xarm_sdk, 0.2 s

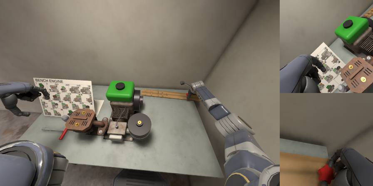R 701 -387 36, 0 0 -100, 85 -53 0, 20, tips 17 23 106, 17 71 107, 6 45 63, -10 43 55, -22 42 51. L 297 434 363, 0 -1 -100, -98 18 0, 44, tips 15 -6 120, 15 -88 122, 7 -44 74, -10 -40 66, -21 -39 59. Base. Head 5 47. Camera 113 7 671, 68 6 -73, 8 -100 0
right.set_servo_cartesian([701.2, -387.4, 36.4, 180.0, 0.1, 58.0])
right.set_gripper_position(175)
right.move_thumb(17.3, 23.4, 106.3)
right.move_index(17.1, 71.1, 107.2)
right.move_middle(6.4, 45.3, 62.7)
right.move_ring(-10.3, 43.2, 55.5)
right.move_little(-22.1, 42.1, 50.6)
left.set_servo_cartesian([297.3, 433.9, 363.2, 179.8, -0.4, -100.1])
left.set_gripper_position(394)
left.move_thumb(15.1, -6.1, 120.4)
left.move_index(14.7, -87.7, 121.8)
left.move_middle(6.6, -43.5, 73.7)
left.move_ring(-9.7, -40.3, 65.9)
left.move_little(-21.5, -39.4, 59.4)
base.move(0.0, 0.0, 0.0)
head.move(4.7, 47.0)

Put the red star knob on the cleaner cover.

right.set_servo_cartesian([698.1, -385.6, 72.6, 180.2, -0.3, 62.9])
right.set_gripper_position(42)
right.move_thumb(18.0, 34.0, 102.9)
right.move_index(18.7, 60.2, 103.3)
right.move_middle(6.4, 44.6, 63.1)
right.move_ring(-10.5, 43.7, 55.4)
right.move_little(-21.5, 41.3, 50.9)
left.set_servo_cartesian([297.1, 433.8, 363.3, 179.8, -0.4, -100.1])
left.set_gripper_position(395)
left.move_thumb(15.1, -6.0, 120.4)
left.move_index(14.8, -86.8, 121.2)
left.move_middle(6.6, -43.5, 73.6)
left.move_ring(-9.7, -40.4, 66.0)
left.move_little(-21.3, -39.4, 59.5)
base.move(0.0, 0.1, 0.0)
